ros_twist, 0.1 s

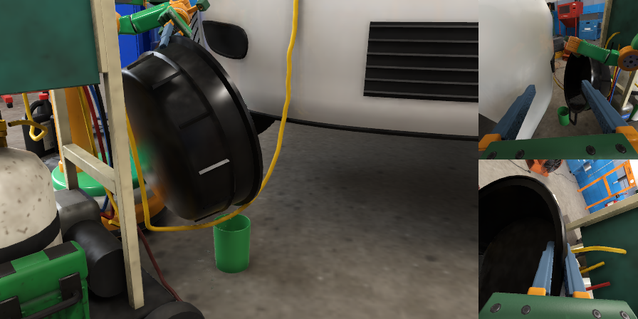R 376 -329 637, 12 -91 -39, -53 -39 75, 14. L 231 137 716, 61 -77 -18, -79 -62 1, 80. Camera 704 -1255 720, -16 93 -34, 99 17 0

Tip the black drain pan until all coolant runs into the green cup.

right_twist: {linear: {x: 0.000, y: 0.000, z: 0.000}, angular: {x: 0.00, y: 0.00, z: 0.00}}
right_gripper: {position: 0.000}
left_twist: {linear: {x: 0.000, y: 0.000, z: 0.000}, angular: {x: 0.00, y: 0.00, z: 0.00}}
left_gripper: {position: 0.080}
